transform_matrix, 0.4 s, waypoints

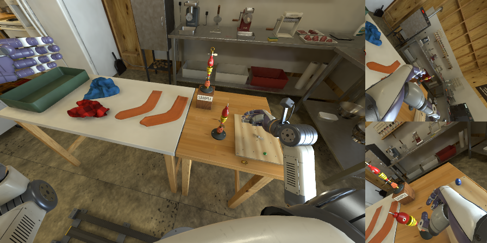R 470 -403 961, 68 57 -47, 56 -81 -17, 10, tips 18 29 106, 17 65 108, 6 44 74, -9 40 66, -22 39 60. L 479 182 1299, -4 -100 7, -98 6 20, 96, tips 15 12 123, 21 -106 124, 4 -106 125, -13 -107 122, -28 -104 102. Camera 127 -22 1387, 66 -19 -73, -27 -96 0
right matrix: 0.477 0.561 0.677 0.470 0.144 -0.809 0.570 -0.403 0.867 -0.174 -0.467 0.961; gripper: 0.010; thumb: 0.018 0.029 0.106; index: 0.017 0.065 0.108; middle: 0.006 0.044 0.074; ring: -0.009 0.040 0.066; little: -0.022 0.039 0.060
left matrix: 0.202 -0.979 -0.042 0.479 0.062 0.055 -0.997 0.182 0.978 0.198 0.072 1.299; gripper: 0.096; thumb: 0.015 0.012 0.123; index: 0.021 -0.106 0.124; middle: 0.004 -0.106 0.125; ring: -0.013 -0.107 0.122; little: -0.028 -0.104 0.102

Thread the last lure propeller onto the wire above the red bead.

right matrix: 0.784 0.329 0.527 0.439 0.208 -0.938 0.276 -0.478 0.585 -0.107 -0.804 0.897; index: 0.018 0.064 0.108; ring: -0.010 0.040 0.065; little: -0.021 0.039 0.060
left matrix: 0.202 -0.979 -0.041 0.479 0.062 0.055 -0.997 0.182 0.978 0.198 0.072 1.299
